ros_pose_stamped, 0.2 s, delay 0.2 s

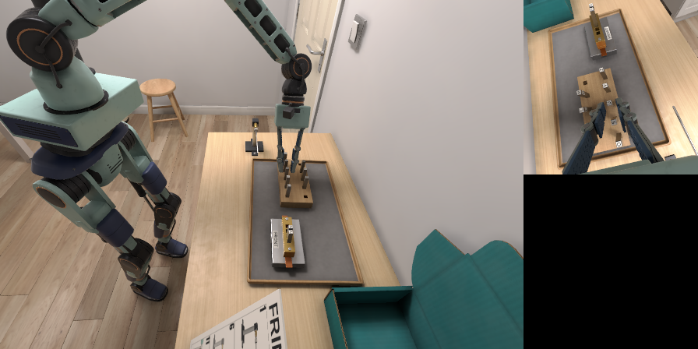R 606 90 81, 9 -42 -90, -97 -23 0, 25. Base. Camera 625 -472 586, -12 70 -71, 97 22 6
pose: {position: {x: 0.6056, y: 0.0899, z: 0.0808}, orientation: {x: 0.765, y: -0.605, z: 0.171, w: 0.138}}
gripper: {position: 0.0251}
base: {forward: 0.0000, left: 0.0000, turn_left: 0.000}

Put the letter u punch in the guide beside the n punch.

pose: {position: {x: 0.6056, y: 0.0889, z: 0.0808}, orientation: {x: 0.766, y: -0.606, z: 0.168, w: 0.135}}
gripper: {position: 0.0001}
